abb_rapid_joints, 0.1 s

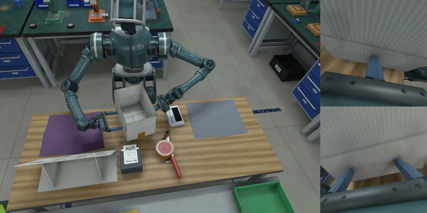R joints 50 37 -55 73 132 -81 91, 470 -97 107, -29 91 -29, 95 30 -1, 110. L joints 59 67 -79 120 -75 29 -42, 412 112 106, 24 -81 -54, -96 -29 1, 0. Torso joints 370. Base. Camera 1192 48 1167, -61 10 -79, 9 99 5
T_ROB_R: MoveAbsJ [49.9,37.3,-55.0,72.7,131.7,-81.1,90.9], vmax, fine, tool0;
T_ROB_R: g_MoveTo 109.6;
T_ROB_L: MoveAbsJ [58.5,66.7,-79.4,119.9,-74.6,28.9,-42.1], vmax, fine, tool0;
T_ROB_L: g_MoveTo 0.0;
Set_torso [370.2];
Set_base [0.0,0.0,0.0];

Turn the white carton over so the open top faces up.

T_ROB_R: MoveAbsJ [50.4,35.6,-56.4,71.2,129.8,-81.5,90.2], vmax, fine, tool0;
T_ROB_L: MoveAbsJ [57.1,65.5,-80.8,119.7,-77.8,25.7,-40.4], vmax, fine, tool0;
T_ROB_L: g_MoveTo 0.3;
